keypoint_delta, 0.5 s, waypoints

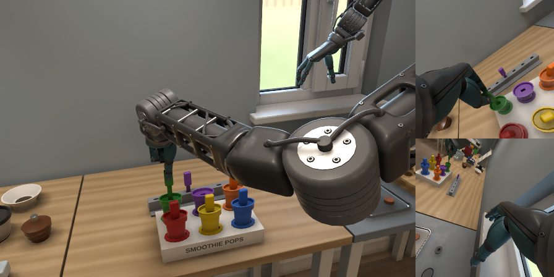R 386 275 1121, 0 100 0, -100 0 0, 96, tips 15 -12 123, 21 106 124, 4 106 125, -13 107 122. L -114 387 685, -1 100 0, 27 0 -96, 1, tips 15 -34 125, 16 -56 126, 6 -44 64, -10 -42 57. Base. Camera 568, -1 40 92, 100 4 0

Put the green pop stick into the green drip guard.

R500500500 L499541500502500504504500495t501490497i502510497m500500500r500500500 B500500500
